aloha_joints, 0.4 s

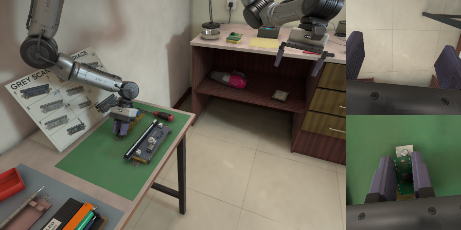R joints -7 34 -73 92 -22 -83 -38, 129 -260 26, 30 -49 -82, -85 -53 0, 23. L joints 27 25 -25 95 50 -97 145, 524 195 323, 6 -33 -94, -91 -40 8, 94. Torso joints 658. Base. Camera 847 -447 621, -68 42 -60, 55 83 -4
[0.476, 0.430, -0.439, 1.665, 0.872, -1.691, 2.528, 1.00, -0.127, 0.602, -1.279, 1.601, -0.392, -1.449, -0.668, 0.25, 0.658, 0.000, 0.000, 0.000]

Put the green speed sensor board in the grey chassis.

[0.476, 0.430, -0.439, 1.664, 0.872, -1.691, 2.528, 1.00, -0.128, 0.623, -1.272, 1.689, -0.383, -1.509, -0.698, 0.00, 0.658, 0.000, 0.000, 0.000]
